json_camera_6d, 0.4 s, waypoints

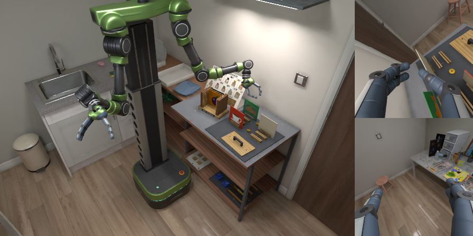R -375 85 1147, 3 93 -36, -100 4 1, 126, tips 0 -75 146, 12 74 147, -12 74 147. L 584 -166 1820, 56 82 -15, -75 57 32, 18, tips 0 18 146, 12 -17 147, -12 -16 146. Base. Camera 1331, -4 -78 -63
{"right": {"position": [-0.375, 0.085, 1.147], "rotation": [-0.027, -0.358, -0.933, -0.999, 0.037, 0.015], "gripper": 0.126, "thumb": [0.000, -0.075, 0.146], "index": [0.012, 0.074, 0.147], "middle": [-0.012, 0.074, 0.147]}, "left": {"position": [0.584, -0.166, 1.820], "rotation": [-0.345, 0.069, -0.936, -0.753, 0.574, 0.320], "gripper": 0.018, "thumb": [0.000, 0.018, 0.146], "index": [0.012, -0.017, 0.147], "middle": [-0.012, -0.016, 0.146]}, "base": [0.000, 0.000, 0.000]}

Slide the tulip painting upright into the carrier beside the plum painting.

{"right": {"position": [-0.375, 0.085, 1.147], "rotation": [-0.028, -0.358, -0.933, -0.999, 0.038, 0.016], "gripper": 0.126, "thumb": [0.000, -0.075, 0.146], "index": [0.012, 0.074, 0.147], "middle": [-0.012, 0.074, 0.147]}, "left": {"position": [0.637, -0.135, 1.764], "rotation": [0.096, -0.167, -0.981, -0.824, 0.541, -0.172], "gripper": 0.018, "thumb": [0.000, 0.018, 0.146], "index": [0.012, -0.017, 0.147], "middle": [-0.012, -0.017, 0.146]}, "base": [0.000, 0.000, 0.000]}
